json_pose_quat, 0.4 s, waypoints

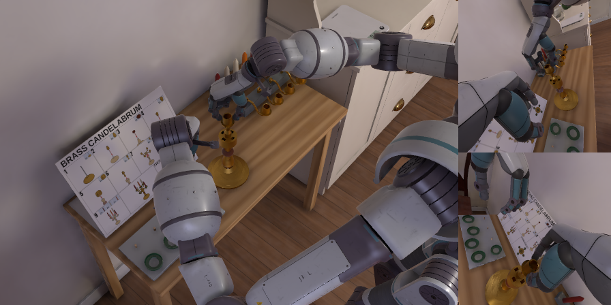R 654 100 277, -1 0 -100, 79 61 -1, 18, tips 21 31 153, 26 82 154, 9 56 87. L 616 291 309, 0 -1 -100, -65 76 0, 44, tips 21 -26 153, 30 -90 154, 6 -90 154. Base. Camera -68 888 1485, 41 -45 -79, -75 -67 -1
{"right": {"position": [0.654, 0.100, 0.277], "rotation": [0.006, -0.443, -0.896, 0.003], "gripper": 0.018, "thumb": [0.021, 0.031, 0.153], "index": [0.026, 0.082, 0.154], "middle": [0.009, 0.056, 0.087]}, "left": {"position": [0.616, 0.291, 0.309], "rotation": [0.003, 0.346, -0.938, 0.003], "gripper": 0.044, "thumb": [0.021, -0.026, 0.153], "index": [0.030, -0.090, 0.154], "middle": [0.006, -0.090, 0.154]}, "base": [0.000, 0.000, 0.000]}

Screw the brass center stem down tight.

{"right": {"gripper": 0.002, "thumb": [0.004, 0.042, 0.153], "index": [0.041, 0.070, 0.154], "middle": [0.009, 0.056, 0.086]}}
